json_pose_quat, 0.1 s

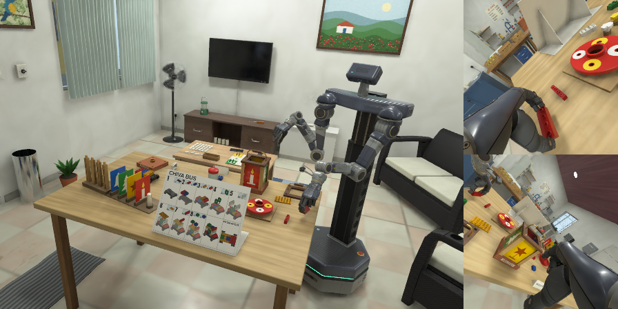R 356 -352 237, 44 -14 -89, 88 25 40, 61, tips 15 -5 124, 15 97 126, 6 43 74, -10 40 66, -21 39 60. L 638 123 65, 5 -1 -100, -97 -23 -5, 58, tips 15 -4 125, 24 -77 125, 7 -77 125, -10 -42 56, -22 -41 51. Base. Camera 1892 931 906, -62 -69 -37, -76 65 6
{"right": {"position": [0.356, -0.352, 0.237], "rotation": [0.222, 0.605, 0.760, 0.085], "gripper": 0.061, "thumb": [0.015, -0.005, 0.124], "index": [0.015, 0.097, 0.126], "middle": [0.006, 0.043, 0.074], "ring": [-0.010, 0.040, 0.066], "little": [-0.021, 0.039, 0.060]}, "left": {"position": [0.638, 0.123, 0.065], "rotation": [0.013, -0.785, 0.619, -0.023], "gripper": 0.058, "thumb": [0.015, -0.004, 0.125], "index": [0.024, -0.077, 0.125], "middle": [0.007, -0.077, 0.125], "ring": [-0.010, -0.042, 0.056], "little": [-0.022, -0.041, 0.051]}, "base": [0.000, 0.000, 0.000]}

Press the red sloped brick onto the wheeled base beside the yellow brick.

{"right": {"position": [0.375, -0.310, 0.229], "rotation": [0.201, 0.619, 0.755, 0.081], "gripper": 0.047, "thumb": [0.015, 0.008, 0.124], "index": [0.015, 0.090, 0.126], "ring": [-0.010, 0.040, 0.065]}, "left": {"position": [0.611, 0.145, 0.081], "rotation": [0.055, -0.768, 0.634, -0.071], "gripper": 0.043, "thumb": [0.016, -0.025, 0.124], "index": [0.023, -0.064, 0.123], "middle": [0.006, -0.069, 0.123], "ring": [-0.011, -0.042, 0.056], "little": [-0.021, -0.041, 0.052]}}
